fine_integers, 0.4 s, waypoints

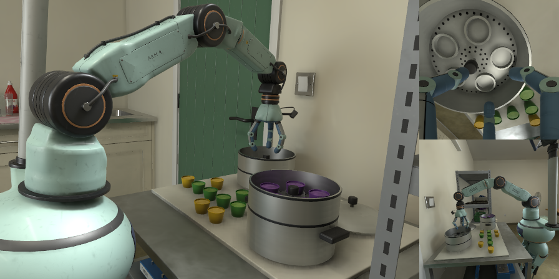R 630 147 158, -1 -1 -100, -78 -62 1, 66, tips 0 -41 146, 35 20 146, -36 21 147. Base. Camera -121 -662 394, 53 83 -19, 85 -53 3
63012,14689,15842,28234,-13581,-97,6609,0,-4087,14617,3512,2025,14638,-3604,2103,14697,0,0,0

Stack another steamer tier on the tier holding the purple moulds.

65479,17269,15326,28623,-12890,-14,6636,0,-4110,14621,3526,2023,14631,-3566,2137,14691,-12,13,-1
